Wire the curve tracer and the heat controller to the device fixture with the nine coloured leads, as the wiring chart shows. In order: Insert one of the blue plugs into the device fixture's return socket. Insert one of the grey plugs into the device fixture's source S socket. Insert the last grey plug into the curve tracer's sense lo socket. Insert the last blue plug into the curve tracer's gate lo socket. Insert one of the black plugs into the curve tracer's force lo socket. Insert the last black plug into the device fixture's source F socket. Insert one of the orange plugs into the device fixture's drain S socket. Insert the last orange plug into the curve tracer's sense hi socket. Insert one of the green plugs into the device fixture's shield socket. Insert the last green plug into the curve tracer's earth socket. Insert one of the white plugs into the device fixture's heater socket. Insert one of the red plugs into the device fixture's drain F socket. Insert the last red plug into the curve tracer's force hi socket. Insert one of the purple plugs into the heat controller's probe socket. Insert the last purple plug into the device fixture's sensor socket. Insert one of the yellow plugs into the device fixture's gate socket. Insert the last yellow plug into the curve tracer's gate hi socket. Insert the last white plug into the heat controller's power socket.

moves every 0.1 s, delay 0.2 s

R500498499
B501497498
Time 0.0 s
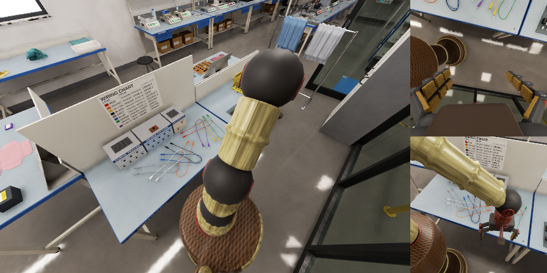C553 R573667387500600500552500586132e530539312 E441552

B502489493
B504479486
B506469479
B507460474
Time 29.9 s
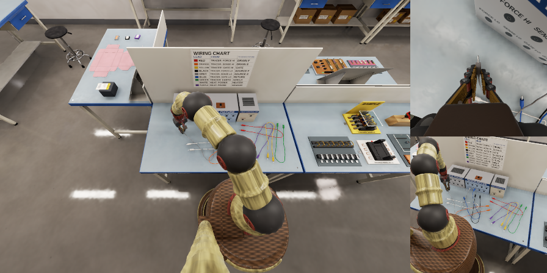C564 R456755391500600501591500542010e494606331 E500563

R504505520500523500500
R502511526
R502510522
R501503516
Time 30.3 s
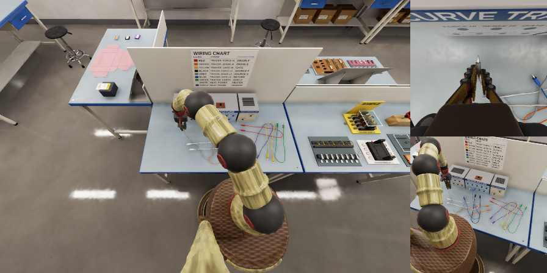C564 R457755398500600500600500500011e495613335 E500563

R501498507
hold
hold
hold
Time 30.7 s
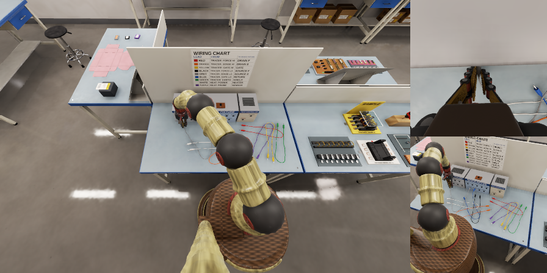C564 R458758404500600500600500501011e496616336 E500563

hold
R502498503
R502498506
R502498507
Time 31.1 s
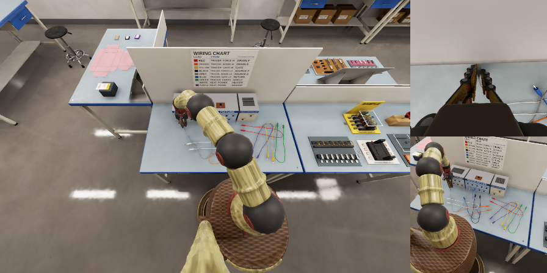C564 R458758404500600500600500501011e496616337 E500563

R501498506
R501497506
R501497505
R501498503
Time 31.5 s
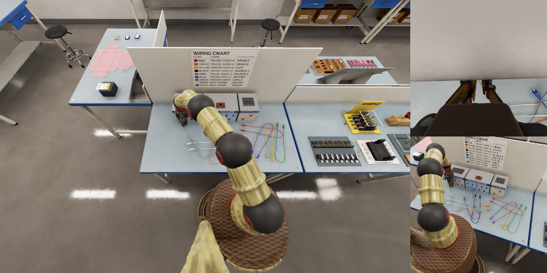C564 R458758407500600500600500501011e497618338 E500563

hold
hold
R501497506
R501495512
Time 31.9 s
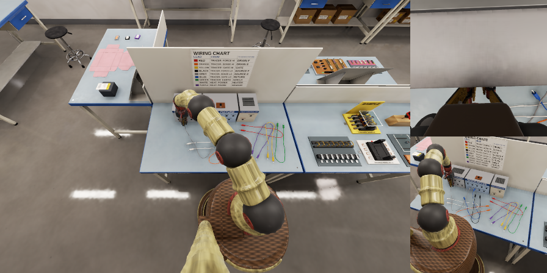C564 R458758409500600500600500501010e497619339 E500563

R501494515
R501493514
R500496507
R500498500
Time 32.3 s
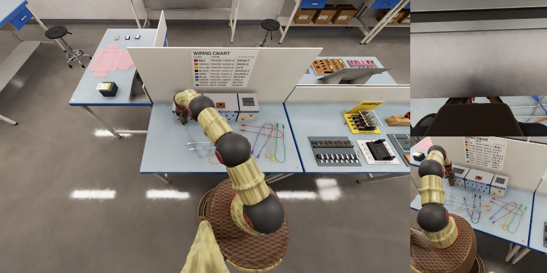C564 R458757412500600498600500501011e498623341 E500563

R500498498
hold
R501498499
hold
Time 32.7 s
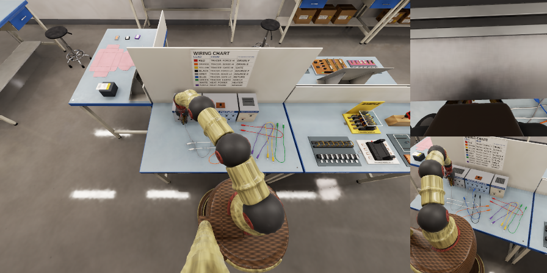C564 R458758412500600500600500501010e497621339 E500563

R501498499500500500515
hold
hold
hold
hold
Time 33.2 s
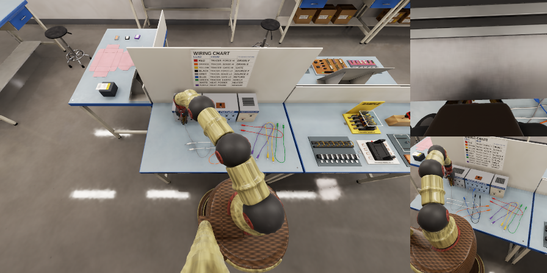C564 R458758411500600500600500501011e497621339 E500563

hold
hold
hold
R501496498
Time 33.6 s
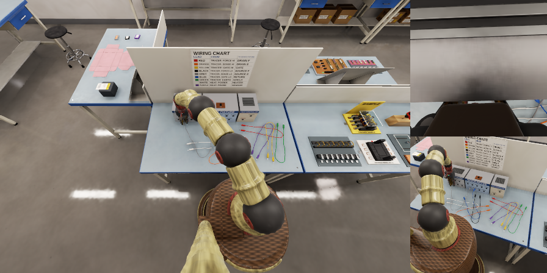C564 R458758411500600500600500501026e497621339 E500563

R501489494
R502480488
R507475477500499500500
R515476469500497500500
R527484468500491500500
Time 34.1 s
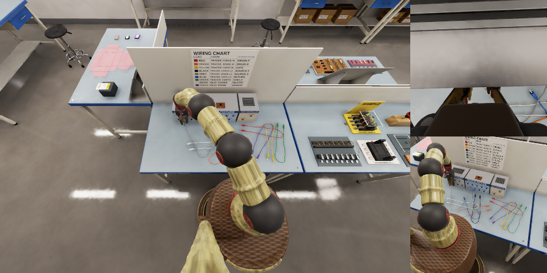C564 R458753408500600500600500501026e498611336 E500563

R539491473499484500500
R545496478499481500500
R546497481499480499500
R546498480499479499500
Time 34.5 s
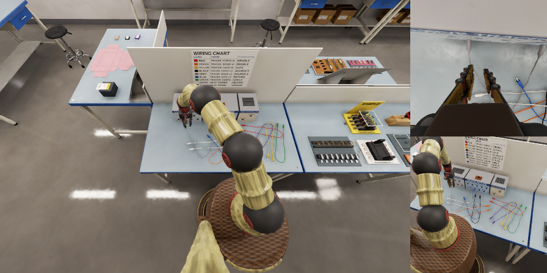C564 R471747396499600501598501518026e505597333 E500563

R546499480500479499500
R546499480500480499500
R545500481500481499500
R541502483500484500500
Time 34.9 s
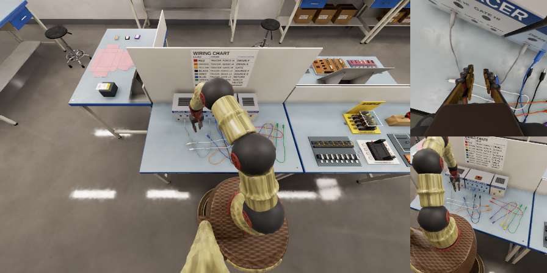C564 R490747388500600500588500547026e514590332 E500563

R534505485500489500500
R524506490
R514506493
R506503497500500499500
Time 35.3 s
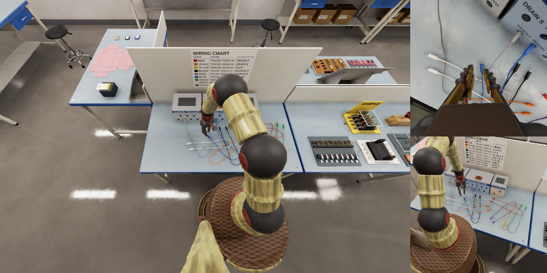C564 R505749381499600500577501564026e521588332 E500563

R502500498
hold
hold
hold
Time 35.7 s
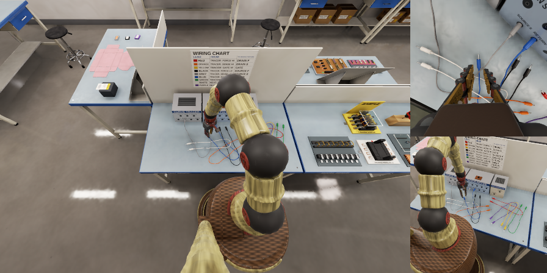C564 R508751380500600500577500564026e522589332 E500563

R496502506500500500495
R490508512
R488517514
R491523511
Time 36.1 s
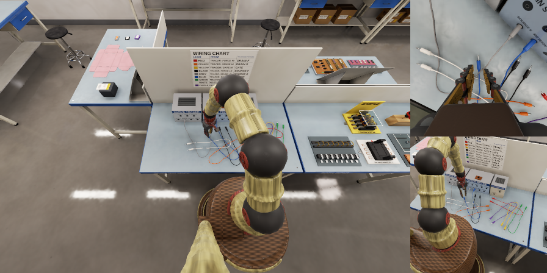C564 R505753383500600500577500564026e520592334 E500563

R496523505
R500517500
R506508493
R510501488
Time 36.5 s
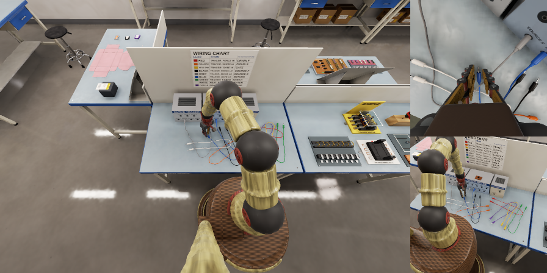C564 R503763386500600500577500564021e519601337 E500563

R512498485
R513500485
R510504490
R506507493
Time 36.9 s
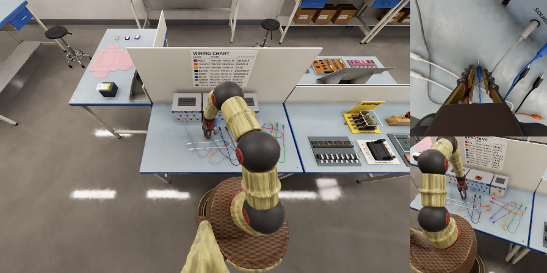C564 R507763381500600501577500564021e521600337 E500563

R502505497
R501501498
R501501498500499500490
R501501498500499500490
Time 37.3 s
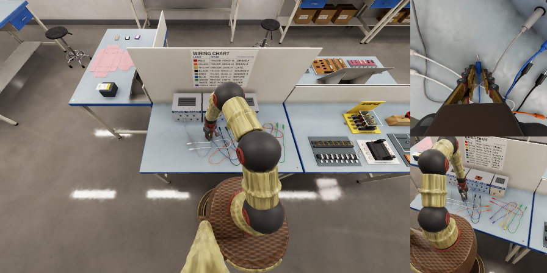C564 R509765380500600500577500564021e521601337 E500563

R501501498500500500490
hold
R502501498500500500482
hold
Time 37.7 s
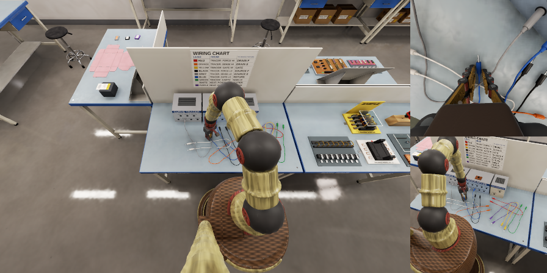C564 R509765380500600500576500564012e521601337 E500563

hold
hold
hold
hold
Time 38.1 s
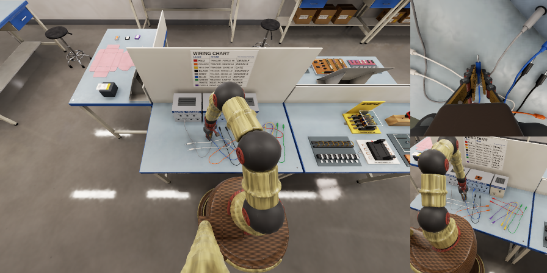C564 R509765380500600500576500564011e521601337 E500563

hold
hold
R494497506
R487492514
R483478517
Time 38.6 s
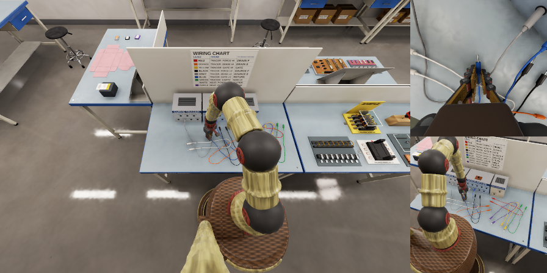C564 R509765380500600500577500564011e521601337 E500563

R480465515500503500500
R471467512501514501500
R462480508501525501500
R457491508501530501500
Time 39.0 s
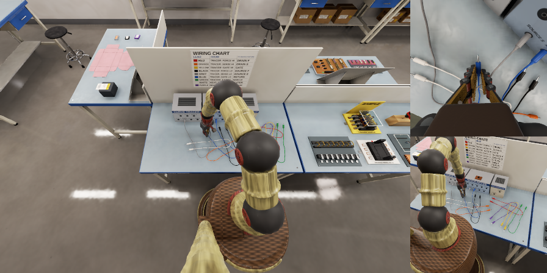C564 R500756386500600500579500561011e516595334 E500563

R456497510501531501500
R456500512502530501500
R459502515502527501500
R472507520502517501500
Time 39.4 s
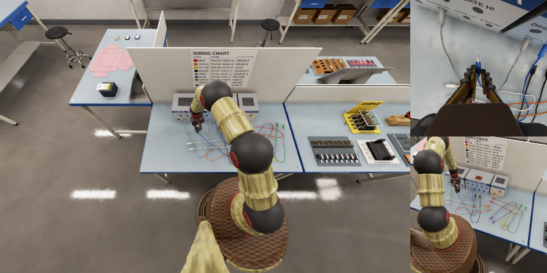C564 R482753391500600502598499521011e506599334 E500563

R486511523
R496509521
R500503516
R501499507501500501500
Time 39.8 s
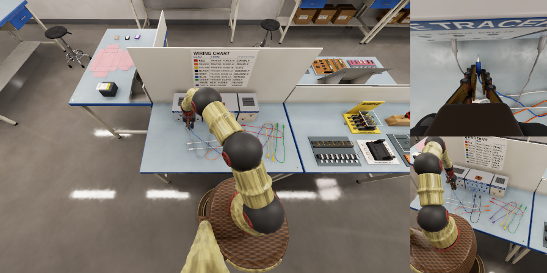C564 R471757400501600503600499501010e503609337 E500563

R501498501
hold
R501498499
hold
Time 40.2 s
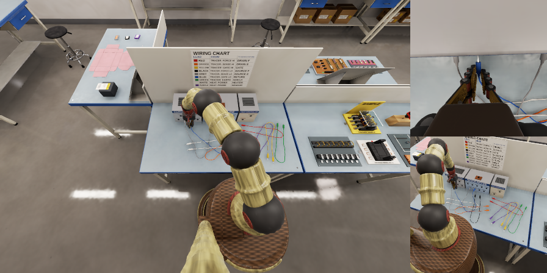C564 R471758403500600504600500501010e502610337 E500563

hold
hold
hold
hold
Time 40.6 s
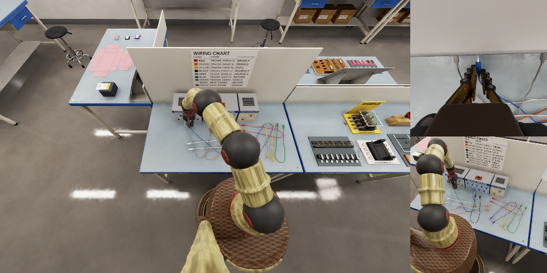C564 R471758403500600504600500501010e503610337 E500563

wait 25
R501498503
R501497506499500500500
R501497508
R501498507
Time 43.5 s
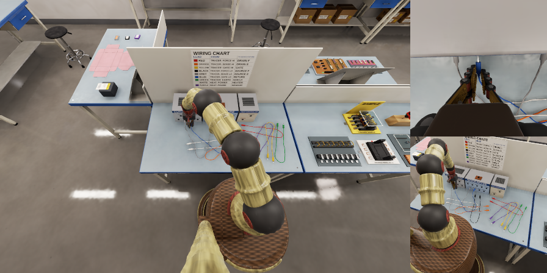C564 R471758404500600504600500501010e503611338 E500563

R502498506
R501498505
R501498503
hold
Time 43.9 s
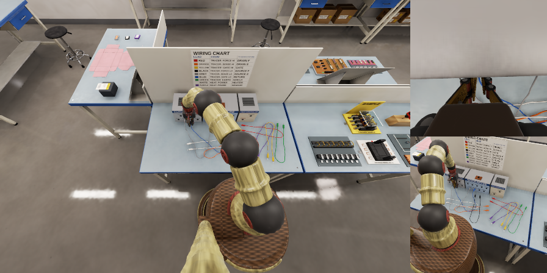C564 R471758407500600502600500501010e503613339 E500563

hold
R501497507
R501495512
R501494515
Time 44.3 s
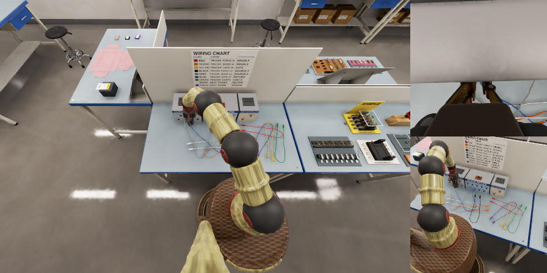C564 R471758408500600503600500501010e503614340 E500563

R501493514
R500495508
R500498500
R500498499
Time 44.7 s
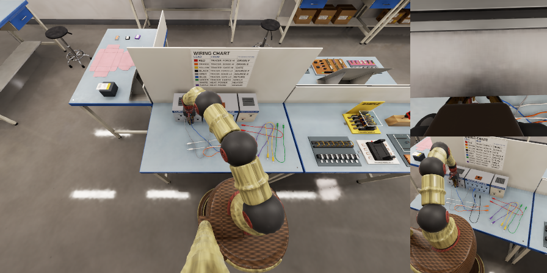C564 R472758412501600500600499501010e504616342 E500563

R501498499
R501498499
hold
hold
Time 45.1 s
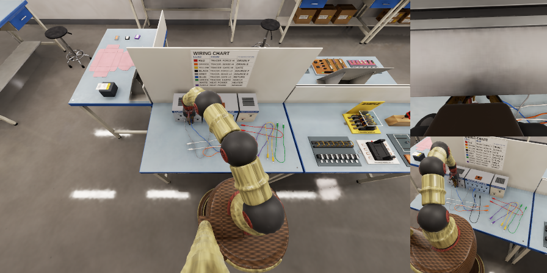C564 R471758411500600502600500501011e504615340 E500563

R501498499501500500515
hold
hold
hold
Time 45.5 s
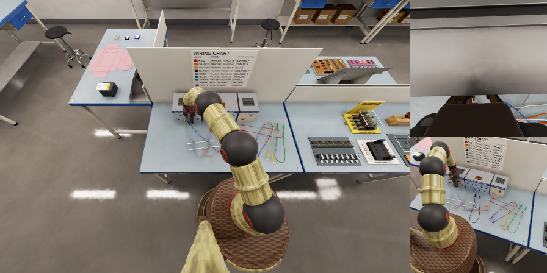C564 R471758411500600503600500501011e503615340 E500563

hold
hold
hold
hold
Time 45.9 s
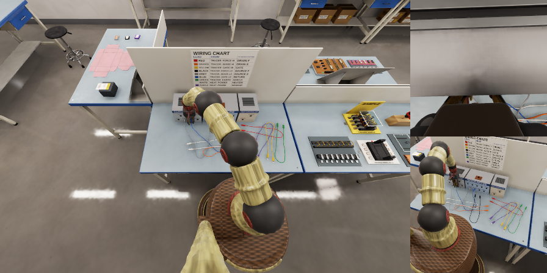C564 R471758411500600503600500501026e503615340 E500563

R501496497
R501487493
R503478487
R512474478
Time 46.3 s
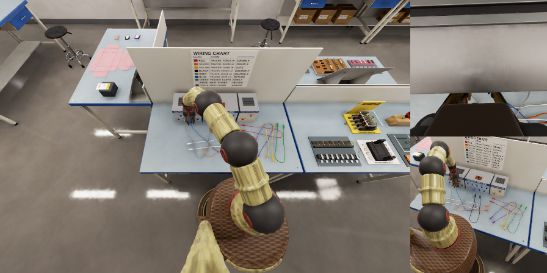C564 R471756409500600503600500501026e504612339 E500563

R525477473499499500500
R540485480499496500500
R550492490499494500500
R555498496498493500500
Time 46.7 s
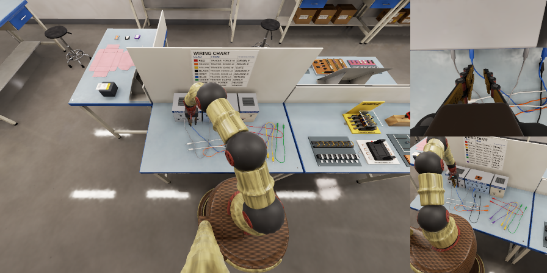C564 R481747401500600504600500504026e509598336 E500563

R555498498498493500500
R555498498499493499500
R554497497499493499500
R554498496499492499500
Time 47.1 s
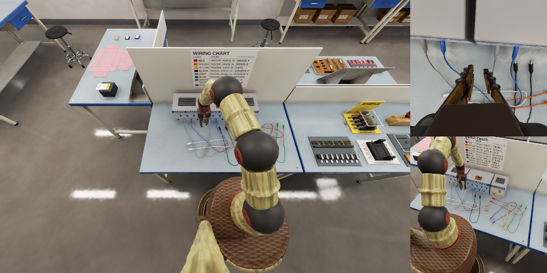C564 R504747400499600502599501514026e522594337 E500563

R555498498500492499500
R555499498500493499500
R553500498499493499500
R548502497499495499500
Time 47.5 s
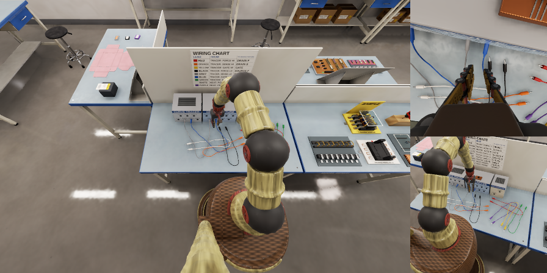C564 R527747399499600501597500526026e535592338 E500563

R541504498500497499500
R528506498
R517506499
R507503499
